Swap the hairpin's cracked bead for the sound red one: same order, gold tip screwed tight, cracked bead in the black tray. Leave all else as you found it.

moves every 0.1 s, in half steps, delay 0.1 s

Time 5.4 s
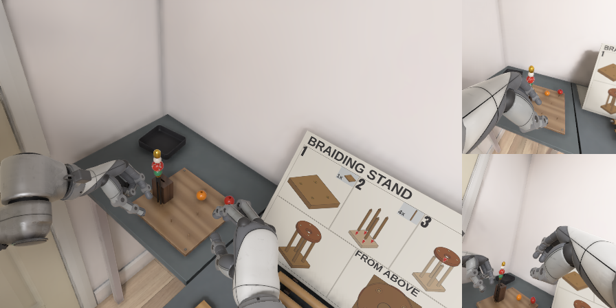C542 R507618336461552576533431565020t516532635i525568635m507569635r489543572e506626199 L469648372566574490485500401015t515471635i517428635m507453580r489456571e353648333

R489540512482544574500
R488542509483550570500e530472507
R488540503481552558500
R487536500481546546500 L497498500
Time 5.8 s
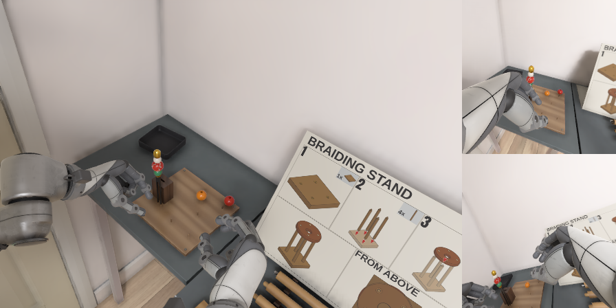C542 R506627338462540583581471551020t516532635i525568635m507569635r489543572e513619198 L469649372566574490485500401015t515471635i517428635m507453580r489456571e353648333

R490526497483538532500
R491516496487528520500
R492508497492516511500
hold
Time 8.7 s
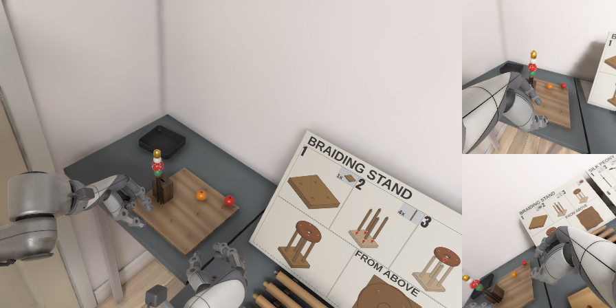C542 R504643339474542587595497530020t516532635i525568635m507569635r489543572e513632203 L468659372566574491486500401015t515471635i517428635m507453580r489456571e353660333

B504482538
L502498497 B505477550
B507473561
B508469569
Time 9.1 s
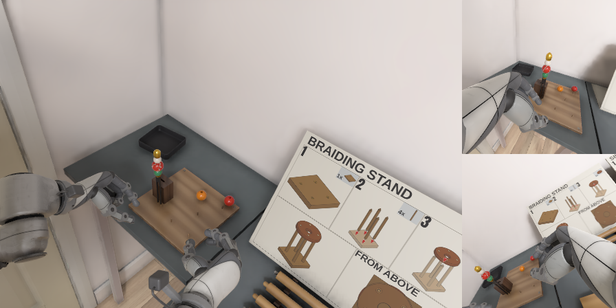C542 R500643347464542583591497541020t516532635i525568635m507569635r489543572e523632212 L460659375567574499498500400015t515471635i517428635m507453580r489456571e351660324

B509467573
B509466575
B509467573
B508469569
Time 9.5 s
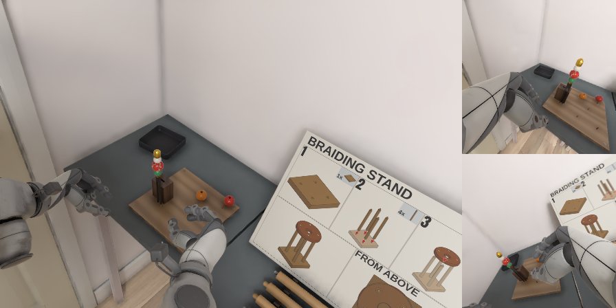C542 R490643359446542573580497560020t516532635i525568635m507569635r489543572e541632232 L444659378565574514520500402015t515471635i517428635m507453580r489456571e349660305

B507472563
B506476554
B504481542
B503487529
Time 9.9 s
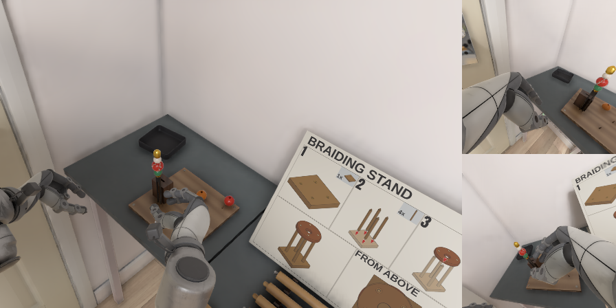C542 R479643367434542562568497573020t516532635i525568635m507569635r489543572e554632253 L431659378562574525537500407015t515471635i517428635m507453580r489456571e351660288

B501493515
hold
hold
R497498498
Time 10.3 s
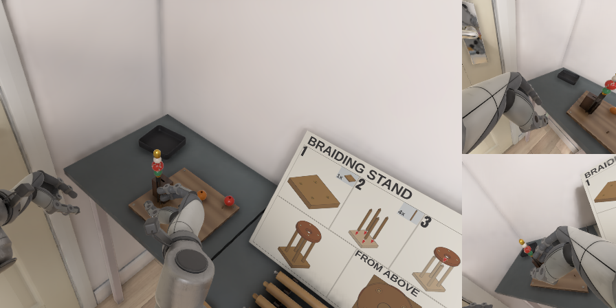C542 R477643369432542560565497576020t516532635i525568635m507569635r489543572e556632259 L428659378561574528541500409015t515471635i517428635m507453580r489456571e352660283

hold
hold
R501504508 L508498506
R500512523500502500500 L518498513
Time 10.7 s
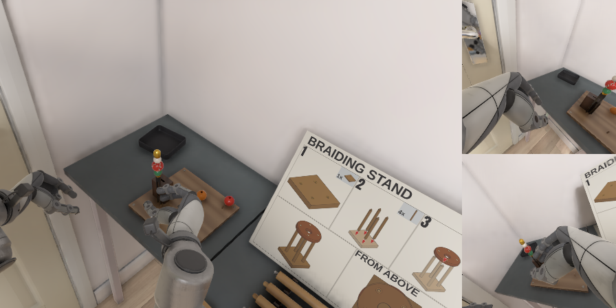C542 R477643369432542560565497576020t516532635i525568635m507569635r489543572e556633259 L428659378561574528541500409015t515471635i517428635m507453580r489456571e352660283

R504524545500504500500 L531500526
R508536563500506500500 L541502536
R509542572500508500500e448536526 L546502539
R507540570500508500500 L544500538
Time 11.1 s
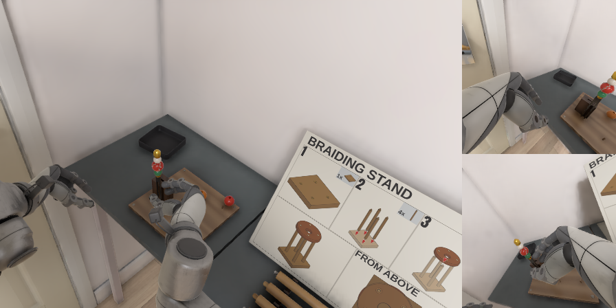C542 R478650380434542562567497574020t516532635i525568635m507569635r489543572e552635264 L436660384561574527541500409015t515471635i517428635m507453580r489456571e359661289

R505528551 L534498528e526498539
R503516530501504498500 L521498518500502500500e514496528
R502506511 L510498507e508498513
Le504500505
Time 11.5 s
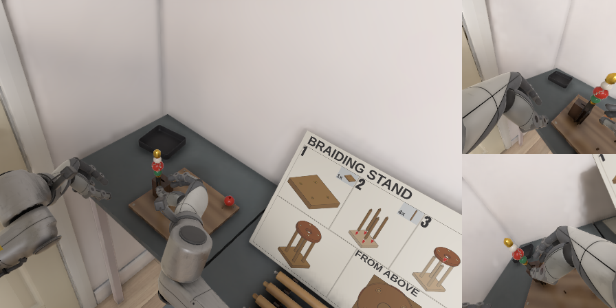C542 R479656390436542564569497572020t516532635i525568635m507569635r489543572e544640268 L443660390561575527540500408015t515471635i517428635m507453580r489456571e365661297

R498498499
hold
hold
hold
R496502505500492500500
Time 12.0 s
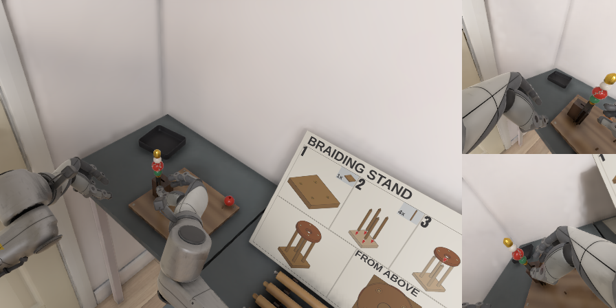C542 R479656390436542564570496572020t516532635i525568635m507569635r489543572e543640269 L443660390561575527540500408015t515471635i517428635m507453580r489456571e365661297

R490506513500486500500
R486508519500488500500
R480512520500494500500
R478512519
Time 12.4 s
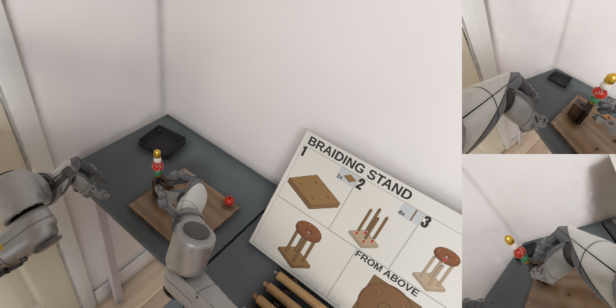C542 R478657393432542560565497576020t516532635i525568635m507569635r489543572e543639271 L443660390561575527540500408015t515471635i517428635m507453580r489456571e365661297

R482508514
R488502506
hold
hold
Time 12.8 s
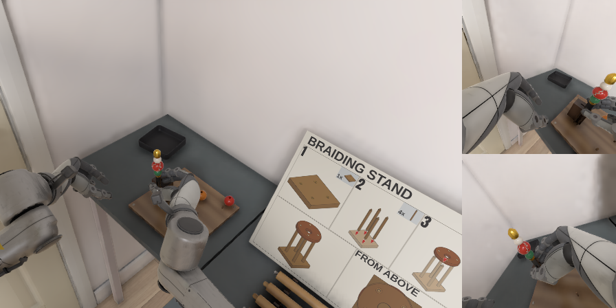C542 R474659396431542559564497577020t516532635i525568635m507569635r489543572e539641274 L443660390561575527540500408015t515471635i517428635m507453580r489456571e365661297

Rt501503500i500498500m500499500
Rt501506500i500495500m500495500
Rt501506500
Rt501506500i500495500m500495500
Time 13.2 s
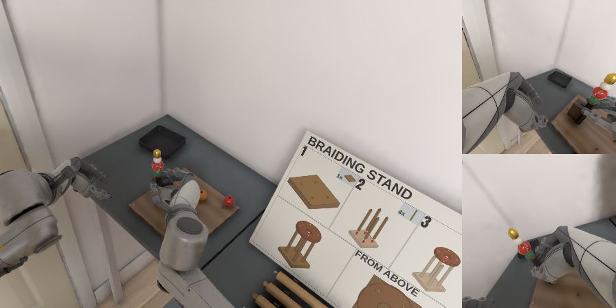C542 R474659396431542559564496577013t516536635i526565635m507566635r489543572e539641274 L443660390561575527540500408015t515471635i517428635m507453580r489456571e365661297

Rt501505500i500495500m500495500
Rt501505500i500495500m500495500
Rt501505500i500495500m500495500
Rt500500499i500496500m500495500
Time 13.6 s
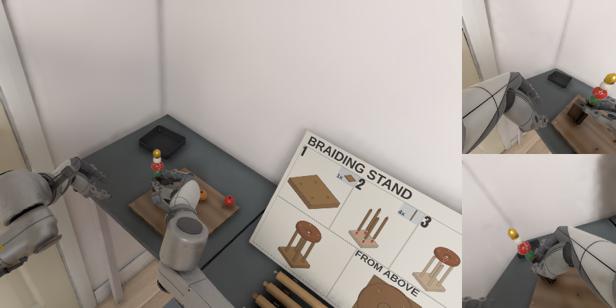C542 R474659396431542559564496577002t517542635i526560636m507560636r489543572e539641274 L443660390561575527540500408015t515471635i517428635m507453580r489456571e365661297

Rt501505498i499498499m500498499
Rt501511496i499496498m500497498r500500497
Rt502517494i499495497m499496496
Rt502516495m499494497r500500497
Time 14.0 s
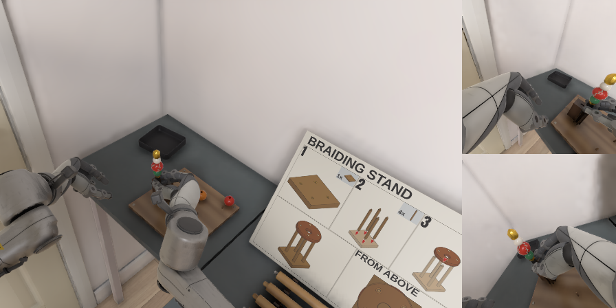C542 R474659396431542559564496577000t517542634i526559636m507559635r489543570e539641274 L443660390561575527540500408015t515471635i517428635m507453580r489456571e365661297

R500498497t501515495i498493497r500500497
Rt501514495m500494497r500500497
Rt501513495r500500497
Rt501513495r500501497
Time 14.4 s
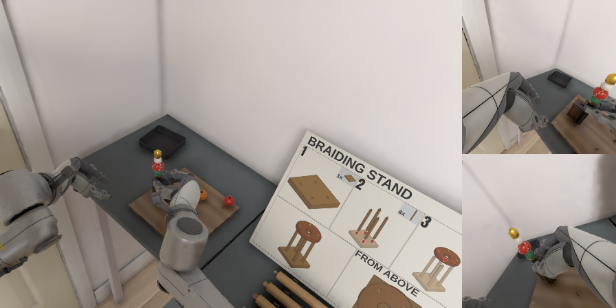C542 R474659396431542559564496577000t517544634i526559635m507559635r489543566e539641274 L443660390561575527540500408015t515471635i517428635m507453580r489456571e365661297

Rt501514495r500501497
R498496499t501514495r500501497
R500486497t501514495e511488508
R498470496t501514495r500501498e518480513
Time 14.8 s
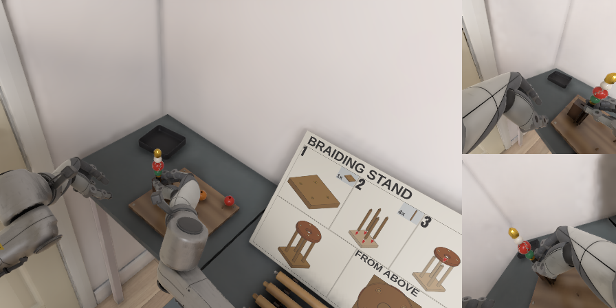C542 R474659396431542559564497577000t517544634i526559635m507559635r489545562e539641274 L443660390561575527540500408015t515471635i517428635m507453580r489456571e365661297

R498448496t501514495e526472519
R495430494t501514495r500502499e530466523
R495432494t501513495e528466523
R497446498t501513495e520470523
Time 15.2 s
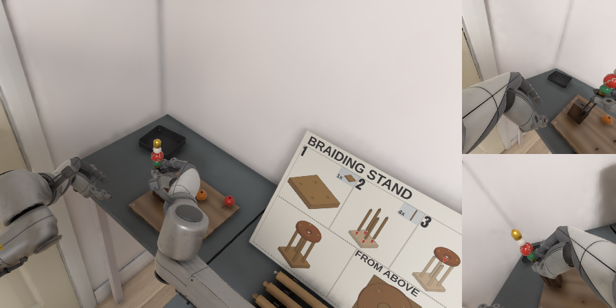C542 R473647396431542559564496577000t517544634i525559635m507559635r489546560e544635277 L443660390561575527540500408015t515471635i517428635m507453580r489456571e365661297

R498468509493500502500t501514495
R500486520485502504500t501514495
R501496526475504504500t501514495
R501500526468506503500t501514495
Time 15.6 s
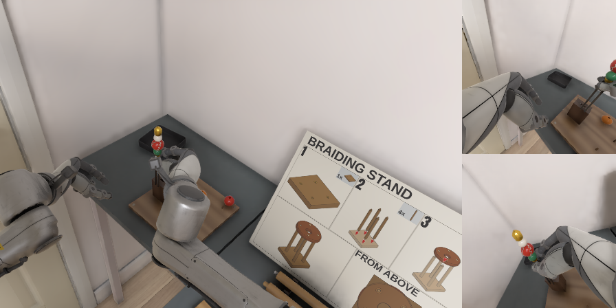C542 R473642398431545557565504576000t517543634i525559635m507559635r489547560e548629283 L443660390561575527540500408015t515471635i517428635m507453580r489456571e365661297

R501500526465508504500t500514495
R501500526466508505500t500514495e501440558
R500498520472506504500t500514495e499448549
R502498514479504502500t500514495
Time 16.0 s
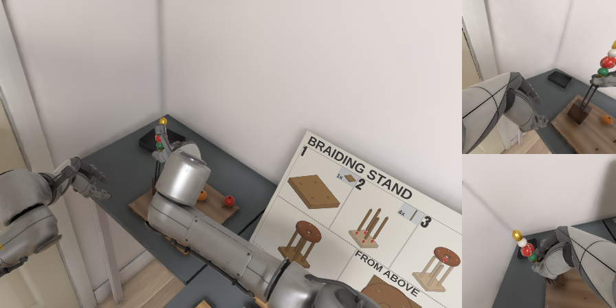C542 R474643404432555548568525569000t517543634i525559635m507559635r489547560e549618295 L443660390561575527540500408015t515471635i517428635m507453580r489456571e365661297

R501498506t500514495
Rt500514495
R500496497498500499500t500514495
Rt500514495
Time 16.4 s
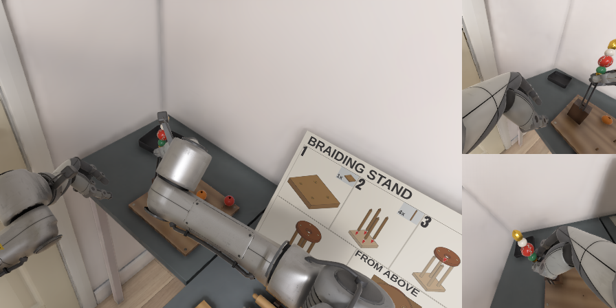C542 R474643405432558545569530566000t517543634i525559635m507559635r489547560e548613299 L443660390561575527540500408015t515471635i517428635m507453580r489456571e365661297

Rt500514495
Rt500514495
Rt500514495
R500498500500496500500t500514495
R501496506498490499500t500513495
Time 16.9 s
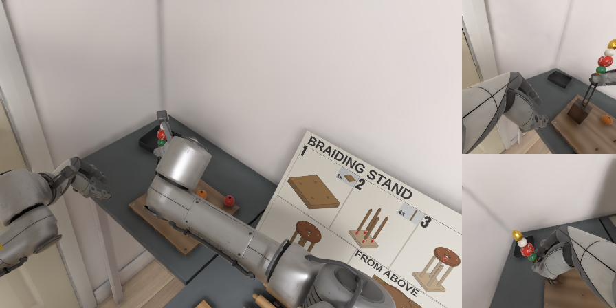C542 R474643405432558544569530566000t517543634i525559635m507559635r489547560e548613299 L443660390561575527540500408015t515471635i517428635m507453580r489456571e365661297

R503494512496488499500t500513495
R507494518496488499500t500514495
R510494520497492500500t500514495
R513496520t500514495
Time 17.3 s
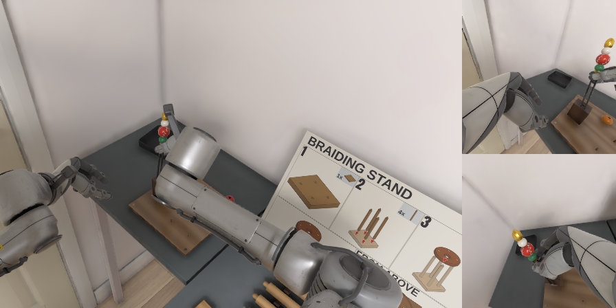C542 R475643408429560536563532571000t517543634i525559635m507559635r489547560e549608302 L443660390561575527540500408015t515471635i517428635m507453580r489456571e365661297

R510500513t500513495
R505502504t500513495
R501502498t500514495
R501502498t500514496
